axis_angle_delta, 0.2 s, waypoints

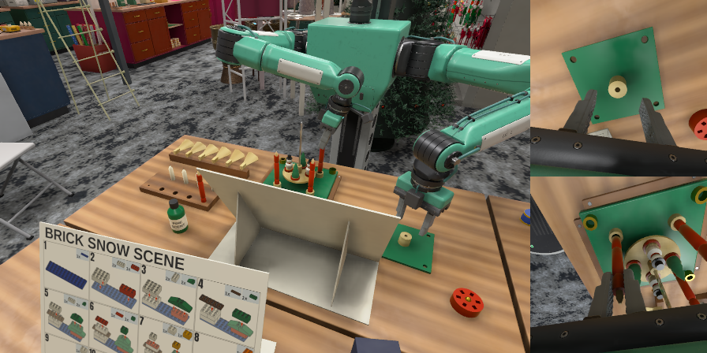R 442 51 147, 2 -26 -96, 100 8 0, 14. L 603 357 79, 0 0 -100, 37 93 0, 54. Base. Camera 1243 337 606, -69 -44 -57, -52 85 -3

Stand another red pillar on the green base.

right position: 0.0 0.0 -0.8; rotation: 0.91 -0.29 -0.30 0.1; gripper: 0.0
left position: 0.0 0.0 0.0
base: 0.0 0.0 0.0
